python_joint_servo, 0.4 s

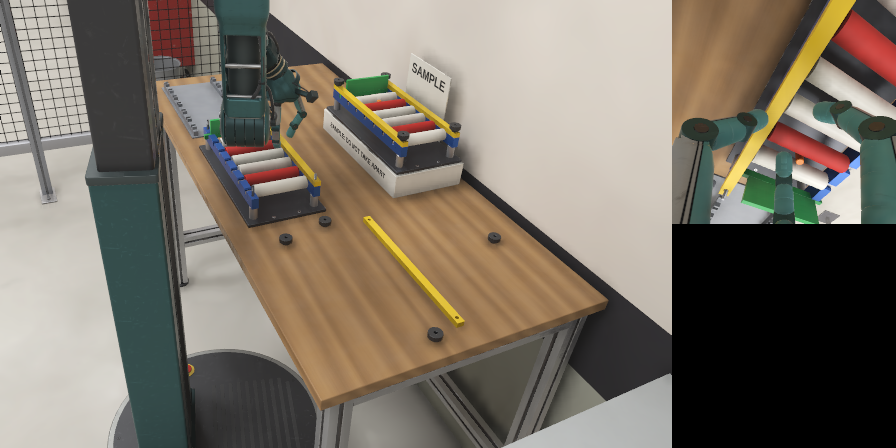R joints -84 1 111 -37 -94 -120, 182 313 98, 1 0 -100, -97 -26 -1, 53, tips 0 -26 152, 35 20 153, -33 19 153. Torso joints 773. Base. Camera 16 -981 756, 20 80 -57, 98 -19 7
arm.servo_j([-1.462, 0.018, 1.939, -0.651, -1.642, -2.100])
arm.gripper.move(0.053)
arm.move_thumb(0.000, -0.026, 0.152)
arm.move_index(0.035, 0.020, 0.153)
arm.move_middle(-0.033, 0.019, 0.153)
torso.move(0.773)
base.move(0.000, 0.000, 0.000)

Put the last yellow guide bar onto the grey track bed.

arm.servo_j([-1.754, 0.133, 1.838, -0.728, -1.829, -1.894])
arm.gripper.move(0.058)
arm.move_thumb(0.000, -0.036, 0.153)
arm.move_index(0.033, 0.019, 0.153)
arm.move_middle(-0.032, 0.018, 0.153)
